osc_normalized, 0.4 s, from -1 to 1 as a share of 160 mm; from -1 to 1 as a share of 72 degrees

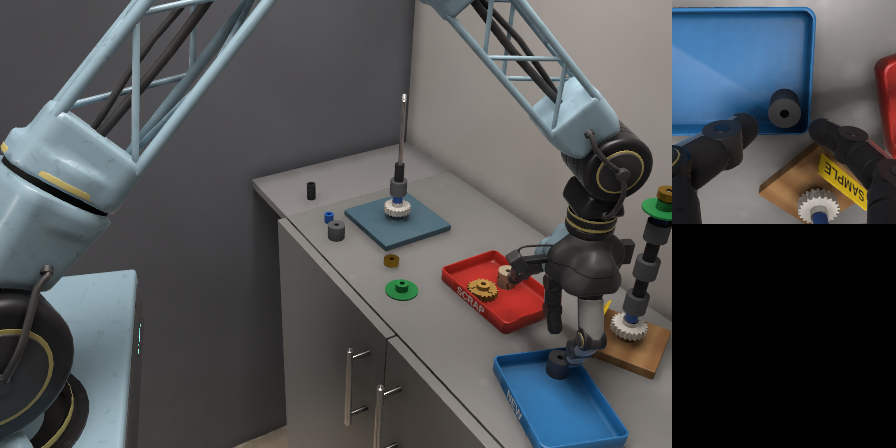R 736 162 874, 1 0 -100, 8 100 0, 40, tips 0 -33 176, 30 125 157, 0 31 178, -30 125 157. Camera 276 -498 1514, 17 83 -53, 98 -20 1

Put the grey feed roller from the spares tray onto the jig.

[0.004, 0.003, -0.128, 0.000, 0.001, -0.007, 0.46, 0.000, 0.000, 0.000, 0.000, 0.000, 0.000, 0.000, 0.000, 0.000, 0.000, 0.000, 0.000]
